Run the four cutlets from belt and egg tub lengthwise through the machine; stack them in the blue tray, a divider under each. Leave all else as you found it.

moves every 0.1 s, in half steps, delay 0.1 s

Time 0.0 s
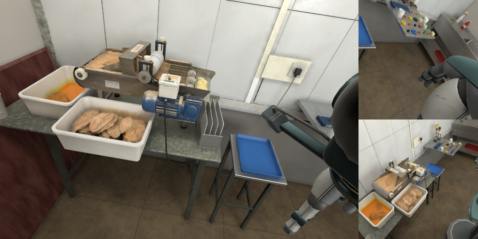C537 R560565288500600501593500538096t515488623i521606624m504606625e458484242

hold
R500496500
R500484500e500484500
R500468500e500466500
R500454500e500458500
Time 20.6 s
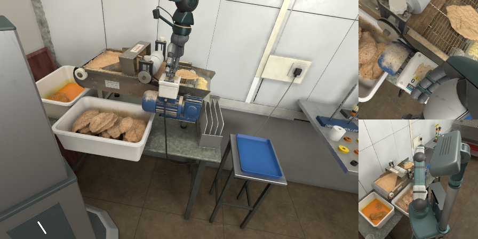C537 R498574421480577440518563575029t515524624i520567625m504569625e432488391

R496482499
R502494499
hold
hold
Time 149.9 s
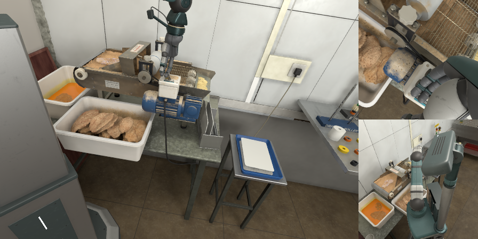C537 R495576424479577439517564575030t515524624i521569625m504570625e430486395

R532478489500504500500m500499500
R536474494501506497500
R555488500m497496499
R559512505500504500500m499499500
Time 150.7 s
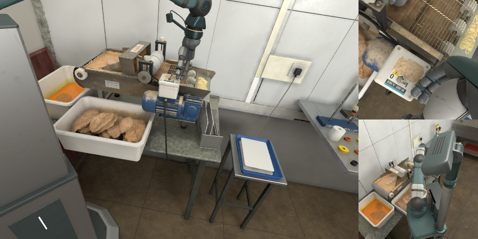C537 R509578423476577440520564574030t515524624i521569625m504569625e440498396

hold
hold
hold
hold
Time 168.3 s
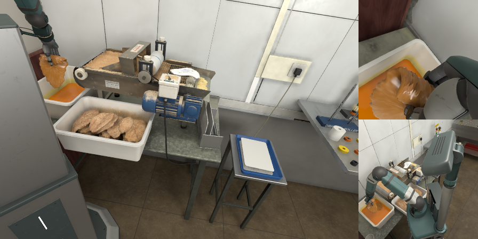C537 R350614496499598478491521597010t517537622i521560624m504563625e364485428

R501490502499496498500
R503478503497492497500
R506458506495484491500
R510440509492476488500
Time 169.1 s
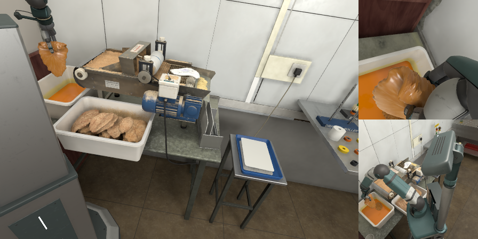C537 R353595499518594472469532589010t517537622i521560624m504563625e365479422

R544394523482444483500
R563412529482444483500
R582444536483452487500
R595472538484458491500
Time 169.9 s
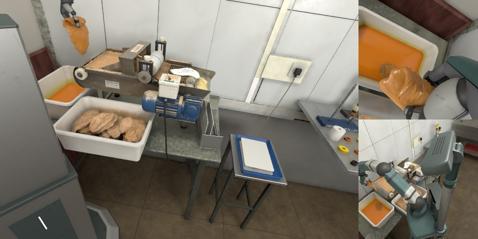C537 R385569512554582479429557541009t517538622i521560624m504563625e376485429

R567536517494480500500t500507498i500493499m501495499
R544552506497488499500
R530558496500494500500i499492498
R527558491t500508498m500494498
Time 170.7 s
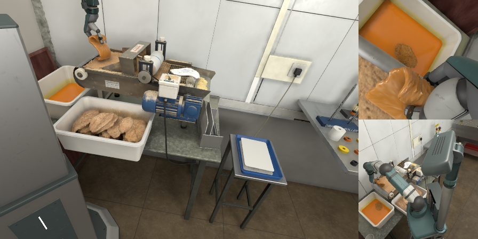C537 R408587514558580484424560526008t516538623i521559625m504562626e386497437

R544526485m500494498
R544526485
R540524487
R536520488
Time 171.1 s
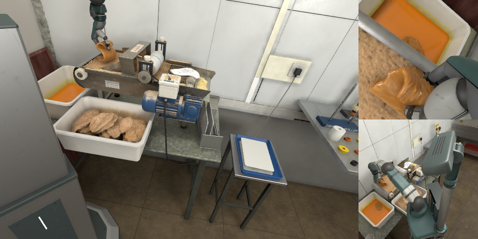C537 R417593511558580484424560526007t516538623i521559625m504561625e390498437

R532520487
R530518490
R525516492500502500500
R519512494
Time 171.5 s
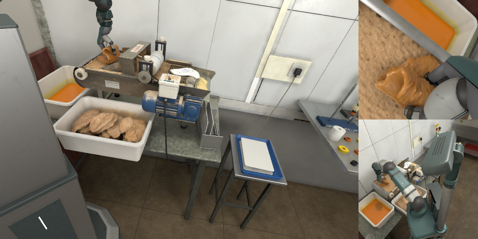C537 R425598508558580484424560526007t516537623i521558625m504560625e394499436

R511508496
Rt500510497
R502502499
R504502499
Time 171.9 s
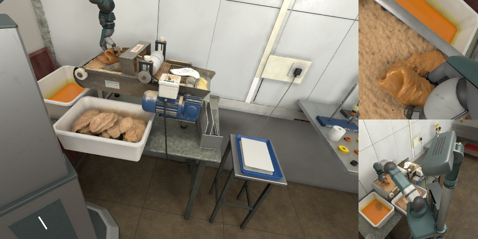C537 R427599507558580484425560527007t517537623i521558624m504560625e396500436

Rt500509497
R504502499t499499500i500503501m500505501
R504500501t498478503i500522503m500520502
R506498500t498465501i500534501m500532500
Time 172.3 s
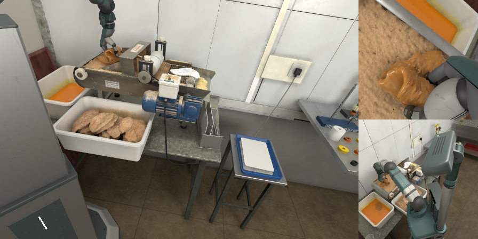C537 R428599507558580484425560527009t517536623i521559625m504561625e396500436

R508500497t499465499i500532499m500530499
R504504499t500474497i500531497m500527499
R500508500498498501500t500484497i500528496m501524498
R500508500t499491498i500527495m501523498
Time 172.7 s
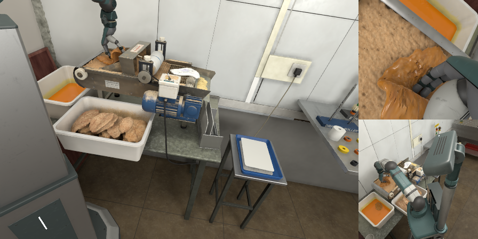C537 R430597507558580484425560528069t516498624i521581626m504584625e397499435

R500508500i500526495m501521498
R500510500t499501500i500525494m501519498
R500510500t500504501i501523495
R502510499t500506501i501522495m500515499
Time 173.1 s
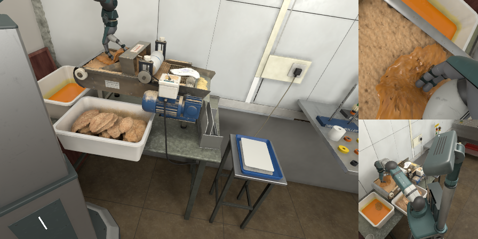C537 R431596506558580485425560527089t515489622i521592625m504595624e397499435

R502508499t500506501m500513500
R502508499t500506501
R502508499t500505501m500509500
R502506499t500505501m500507501
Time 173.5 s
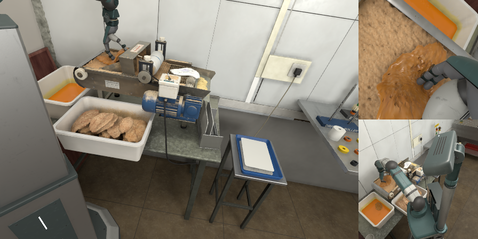C537 R433595506558580485425560527088t515496623i521598625m504600624e398498435

R504502499i501514496m500505501
R506498498t500506501i500500501m500500501
R506496498t500510501i500491502m500495500
R506492498t500514501i500487502m500492500
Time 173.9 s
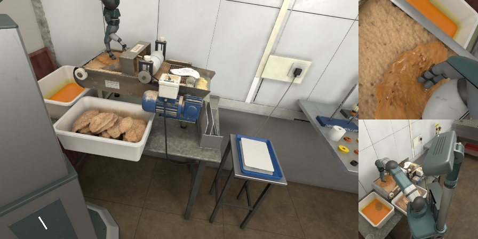C537 R434594505558580484425560526087t515500624i521601625m504602625e398498434

R506486498t500514500i500488501m500493500
R506482498t500492499i500501499m500497500
R506478498
R504460499
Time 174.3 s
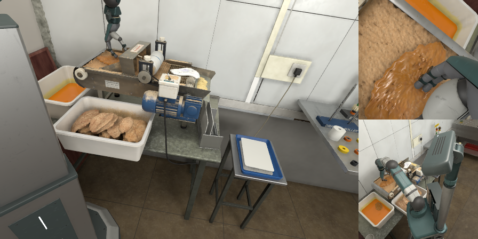C537 R435591505558580484425560526064t515512625i521589626m504594625e399497433

R503442497500500500500
R501428491502506499500
R499424484504516499500
R495436472508534499500
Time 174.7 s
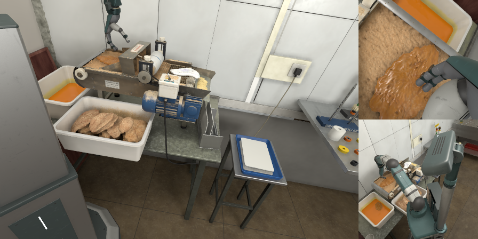C537 R436580504558580484425560528079t515500624i521594625m504594625e398492430

R490452459510550499500
R486462452513556500500
R485466450513558502500
R486468452514560504500
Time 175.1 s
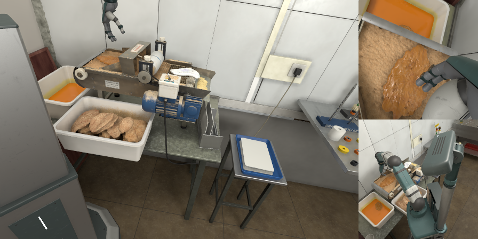C537 R434568496551581472439557555079t515500624i521594625m504594625e395480420

R488468451516560503500
R490468451516560505500
R487468449515560506500
R487470449515558508500
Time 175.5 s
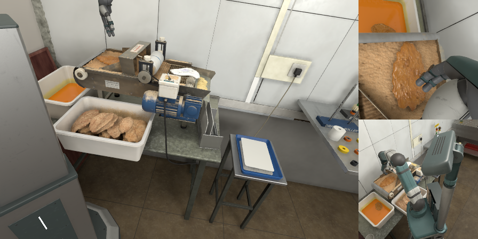C537 R431561485534586462470548582079t515500624i521594625m504594625e391469407

R490470453515556508500
R492474458515550508500
R492480465513540506500
R496486476508526504500
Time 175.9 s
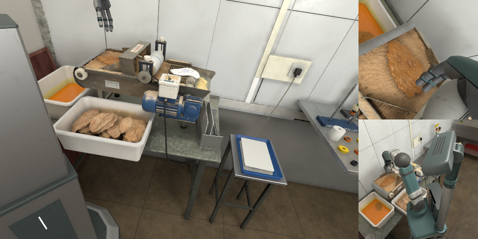C537 R427555474513592463504536593079t515500624i521594625m504594625e387462393

R497490486503516503500
R500496494
R501500497500502500500
R500500500
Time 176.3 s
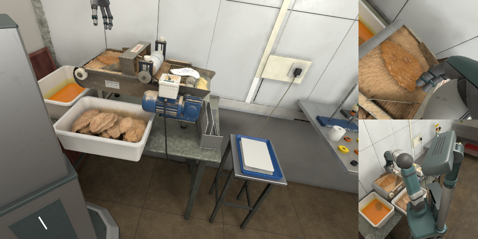C537 R426553471506594466517533593079t515500624i521594625m504594625e385461388

hold
B500500501
B496500506
R502500499 B489500516
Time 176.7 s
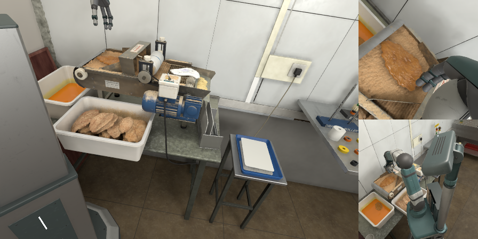C537 R426553471506594466517533593079t515500624i521594625m504594625e385461388

B481500524
R503498497 B474500530
B467499538
B461499548
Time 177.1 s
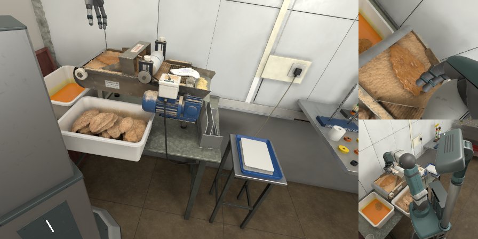C537 R421553469509594467508533594079t515500624i521594625m504594625e387461383

R499500498 B456499554
B451498562
R500500500 B448498569
B447498572
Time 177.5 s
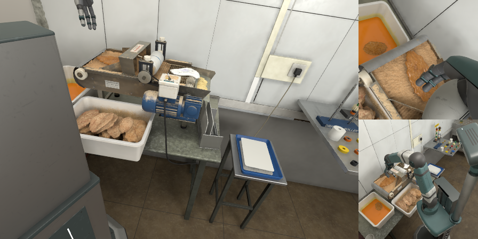C537 R414553461515594469491533594079t515500624i521594625m504594625e396461371

B446498574
B447497576
B448497575
B450498571
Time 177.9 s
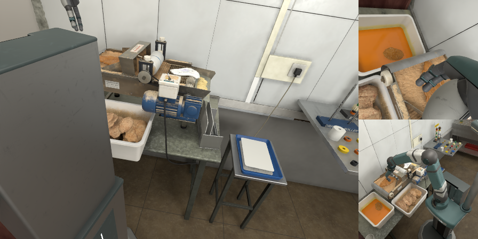C537 R407553450522594473470533589079t515500624i521594625m504594625e411461358

B454498565
B459498561
B465499552
B472499541
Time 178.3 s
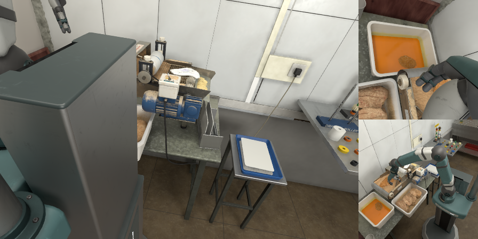C537 R403553440527594478452533581079t515500624i521594625m504594625e425461350

B479500532
R498500501 B486500521
R498500501 B493500511
R501500502 B496500505
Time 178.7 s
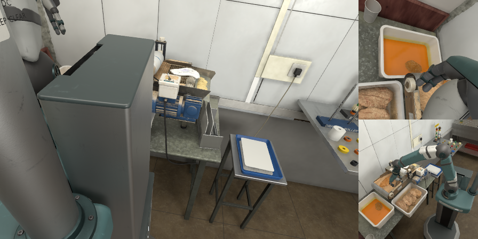C537 R402553435529594481445533577079t515500624i521594625m504594625e432461348

B493500503
B486500502
R504500499 B479500501
B472500499
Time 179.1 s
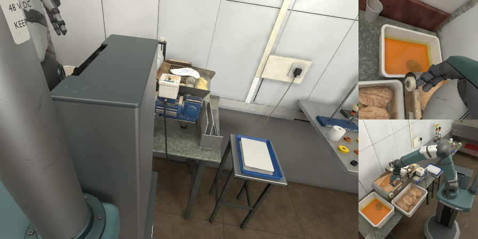C537 R404553434529594481444533576079t515500624i521594625m504594625e436461347

B466500498
B461500498
B455500498
B450500498
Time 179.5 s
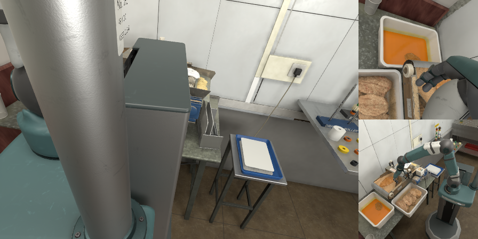C537 R418553434529594481444533576079t515500624i521594625m504594625e450461347

B445500499
B441500499
B437500499
B434500499
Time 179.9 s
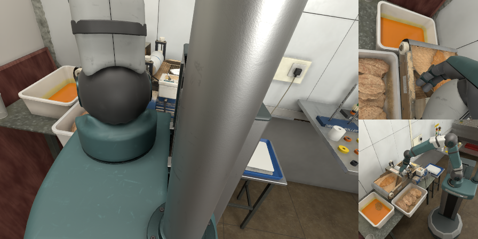C537 R442553434529594481444533576079t515500624i521594625m504594625e474461348

B432500500
B430500500
B428500499
B428500499
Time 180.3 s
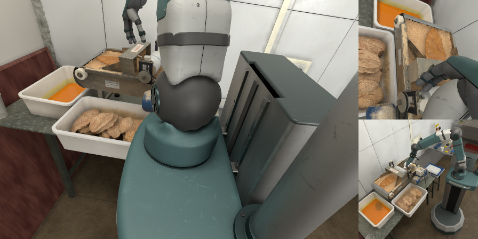C537 R472553434529594481444533576079t515500624i521594625m504594625e503461347

B427500500
B427500500
B428500499
B430500499
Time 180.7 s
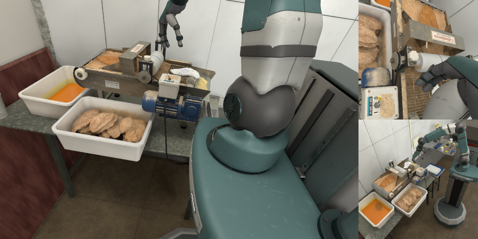C537 R504553434529594481444533576079t515500624i521594625m504594625e535461347

B432500500
B435500500
B438500500
B442500499
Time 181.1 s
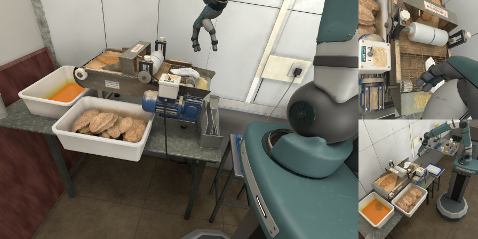C537 R534553434529594481444533576079t515500624i521594625m504594625e565461347

R498500501 B446500499
B452500499
B457500500
B462500500
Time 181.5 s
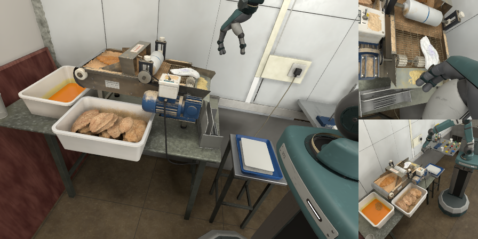C537 R558553434529594481444533576079t515500624i521594625m504594625e588461347

B468500500
B475500500
B481500500
B487500500
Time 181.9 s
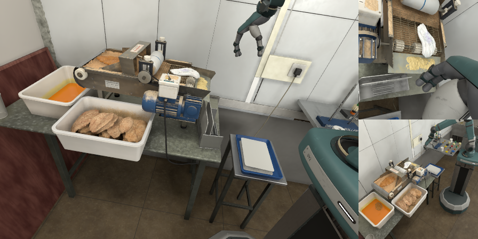C537 R573553434529594481445533577079t515500624i521594625m504594625e603461347

hold
hold
hold
hold
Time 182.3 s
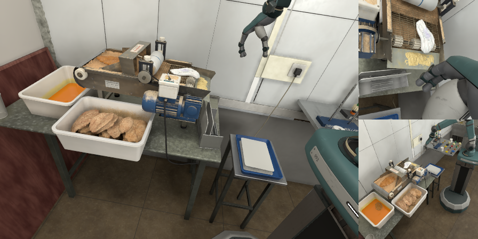C537 R576553434529594481445533577079t515500624i521594625m504594625e606461347

hold
hold
hold
R491504505502498499500t500498500i500501500m500501500
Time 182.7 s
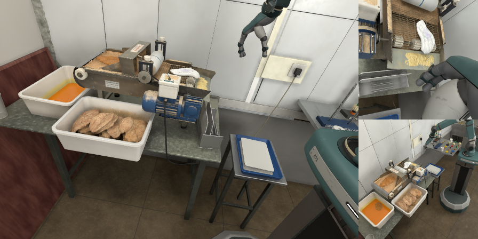C537 R576553434529594481445533577079t515500624i521594625m504594625e606461347

R483510512504494501500t500492500i500508500m500507500
R470518523511488501500
R455528534515482501500i500505500
R438538546522478501500m500502500
